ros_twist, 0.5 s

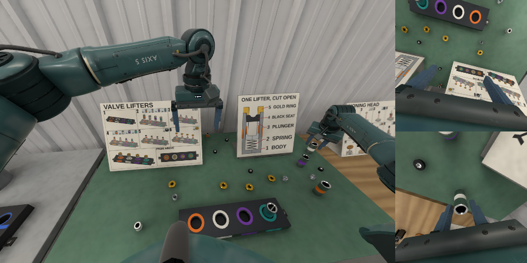R 519 -645 56, 16 -19 -97, 77 64 0, 40. L 446 -49 273, 0 0 -100, 0 100 0, 110. Base. Head -7 38. Camera 115 -11 512, 78 -10 -62, -12 -99 0

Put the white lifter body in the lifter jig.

right_twist: {linear: {x: 0.000, y: 0.000, z: -0.001}, angular: {x: 0.00, y: 0.00, z: 0.00}}
right_gripper: {position: 0.000}
left_twist: {linear: {x: 0.000, y: 0.000, z: 0.000}, angular: {x: 0.00, y: 0.00, z: 0.00}}
left_gripper: {position: 0.110}
cmd_vel: {linear: {x: 0.000, y: 0.000}, angular: {z: 0.000}}
head: {pan: 0.00, tilt: 0.00}
